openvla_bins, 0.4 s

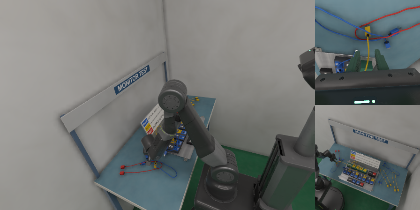R -18 340 990, 12 59 80, -99 0 15, 35. Base. Camera 920, -13 -84 -52

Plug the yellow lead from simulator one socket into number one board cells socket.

124 161 134 132 130 134 81 128 128 128
